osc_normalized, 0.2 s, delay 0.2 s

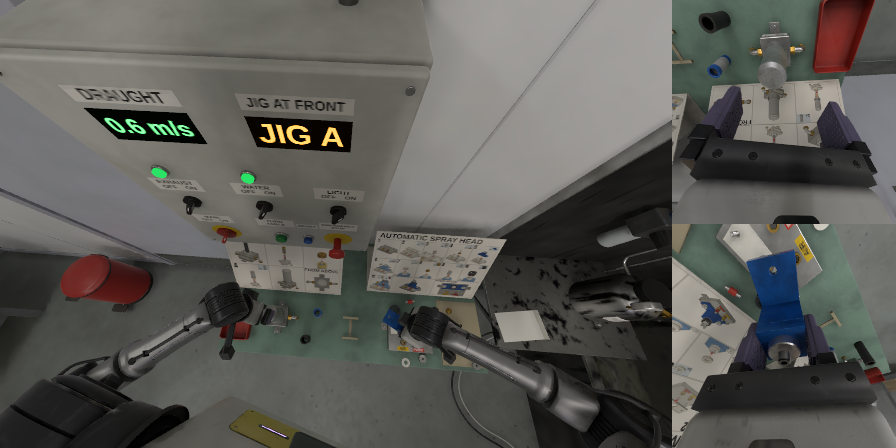R 303 -189 170, 0 1 -100, -96 27 0, 46. L 195 264 245, 0 0 -100, 0 100 0, 94. Base. Camera 218 20 938, 41 14 -90, 32 -95 0

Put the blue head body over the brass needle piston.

[0.017, -0.067, -0.120, -0.010, -0.003, 0.186, 0.27, 0.000, 0.000, 0.000, 0.000, 0.000, 0.000, -1.00, 0.000, 0.000, 0.000]
